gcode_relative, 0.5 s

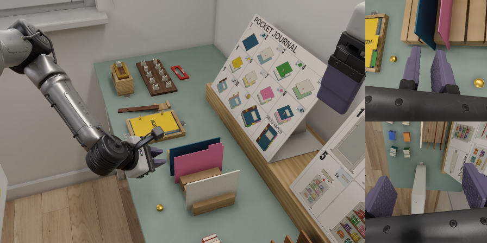R 544 33 543, -2 13 -99, 95 30 2, 94. L 355 405 116, 73 33 -59, 3 -88 -47, 19. Base. Camera 229 -244 768, 23 75 -62, 96 -30 0

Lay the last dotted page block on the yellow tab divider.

T2 G91 G1 X20.3 Y-76.1 Z15.2 A-19.4 B-0.8 C0.4 S18.7
